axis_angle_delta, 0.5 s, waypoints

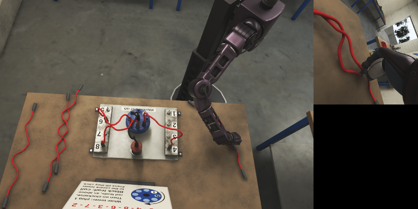R 380 -382 856, 31 0 -95, 18 98 6, 6, tips 12 25 105, 20 41 105, 5 48 105, -8 34 52, -17 33 46. Base. Camera 299 -1014 2069, -27 36 -90, 69 72 8

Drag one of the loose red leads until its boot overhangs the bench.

position: 0.1 -5.7 2.0; rotation: -0.03 0.02 -1.00 11.5; gripper: 0.0; thumb: 0.2 1.7 -0.5; index: -0.1 -0.6 -0.2; middle: 0.0 -0.6 -0.2; ring: 0.0 0.1 -0.4; little: 0.0 0.1 -0.3
base: 0.0 0.0 0.1
